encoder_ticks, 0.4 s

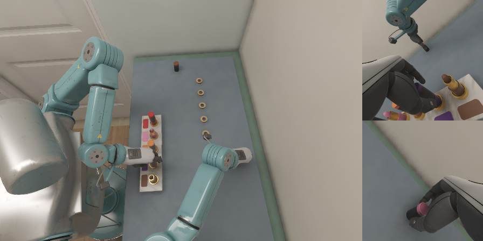R joints 115 13 -93 63 -111 69 -125, 727 -75 45, 0 0 -100, 100 -1 0, 20, tips 15 22 125, 15 72 125, 6 44 74. L joints 145 6 -97 129 78 -89 123, 418 -20 92, 17 -1 -99, -99 1 -17, 24, tips 15 -19 124, 15 -74 125, 7 -43 69. Torso joints 146. Base. Camera 501 -217 799, 8 43 -90, 97 -24 -3
3359,2201,986,2765,779,2837,624,20,15,22,125,15,72,125,6,44,74,3695,2122,948,3514,2937,1034,3445,24,15,-19,124,15,-74,125,7,-43,69,146,0,0,2048

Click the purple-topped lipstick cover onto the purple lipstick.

3358,2199,986,2760,780,2836,620,21,15,22,124,15,72,125,6,44,74,3674,2104,921,3524,2902,1034,3476,26,15,-18,124,15,-75,125,7,-43,74,146,0,0,2048
